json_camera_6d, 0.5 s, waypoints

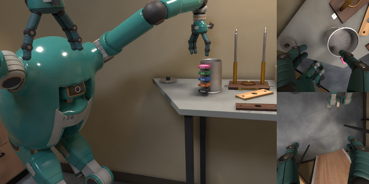R -211 -108 659, 8 96 28, 59 -27 76, 126, tips 0 -75 146, 12 74 147, -12 74 147. L 298 -196 1278, 8 96 28, 41 23 -88, 85, tips 0 53 146, 12 -50 147, -12 -49 147. Base. Camera 382, -8 -96 -28
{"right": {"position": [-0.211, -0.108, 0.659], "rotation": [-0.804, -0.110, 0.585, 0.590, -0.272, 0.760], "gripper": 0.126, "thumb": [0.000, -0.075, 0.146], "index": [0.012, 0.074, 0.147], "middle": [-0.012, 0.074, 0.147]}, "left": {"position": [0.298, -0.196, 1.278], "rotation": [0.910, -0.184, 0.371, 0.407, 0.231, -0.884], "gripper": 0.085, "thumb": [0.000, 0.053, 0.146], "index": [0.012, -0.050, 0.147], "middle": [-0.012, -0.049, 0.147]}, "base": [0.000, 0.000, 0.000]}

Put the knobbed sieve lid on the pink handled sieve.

{"right": {"position": [-0.211, -0.108, 0.659], "rotation": [-0.804, -0.109, 0.585, 0.590, -0.272, 0.760], "gripper": 0.126, "thumb": [0.000, -0.075, 0.146], "index": [0.012, 0.074, 0.147], "middle": [-0.012, 0.074, 0.147]}, "left": {"position": [0.220, -0.172, 1.393], "rotation": [0.911, -0.182, 0.371, 0.407, 0.234, -0.883], "gripper": 0.059, "thumb": [0.000, 0.041, 0.146], "index": [0.012, -0.036, 0.147], "middle": [-0.012, -0.036, 0.147]}, "base": [0.000, 0.000, 0.000]}
